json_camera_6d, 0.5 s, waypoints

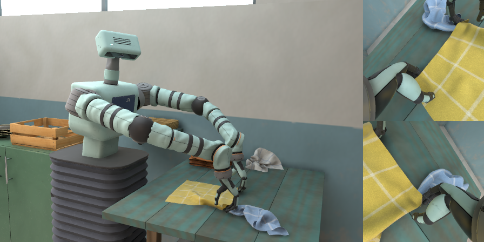R 150 311 1238, -41 88 24, 88 46 -15, 31, tips 13 17 104, 17 60 105, 3 61 105. L 214 280 1429, -43 86 26, -73 -51 45, 32, tips 13 -17 104, 18 -62 105, 3 -62 105. Base. Camera 1324, 3 -99 -16
{"right": {"position": [0.150, 0.311, 1.238], "rotation": [0.247, -0.150, 0.957, 0.876, 0.458, -0.155], "gripper": 0.031, "thumb": [0.013, 0.017, 0.104], "index": [0.017, 0.060, 0.105], "middle": [0.003, 0.061, 0.105]}, "left": {"position": [0.214, 0.280, 1.429], "rotation": [-0.523, -0.001, -0.852, -0.734, -0.506, 0.452], "gripper": 0.032, "thumb": [0.013, -0.017, 0.104], "index": [0.018, -0.062, 0.105], "middle": [0.003, -0.062, 0.105]}, "base": [0.000, 0.000, 0.000]}

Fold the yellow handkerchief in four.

{"right": {"position": [0.157, 0.311, 1.225], "rotation": [0.252, -0.151, 0.956, 0.936, 0.290, -0.201], "gripper": 0.033, "thumb": [0.013, 0.017, 0.104], "index": [0.017, 0.064, 0.106], "middle": [0.004, 0.062, 0.105]}, "left": {"position": [0.242, 0.282, 1.426], "rotation": [-0.530, 0.082, -0.844, -0.814, -0.326, 0.480], "gripper": 0.033, "thumb": [0.013, -0.016, 0.105], "index": [0.018, -0.062, 0.105], "middle": [0.003, -0.062, 0.106]}, "base": [0.000, 0.000, 0.000]}
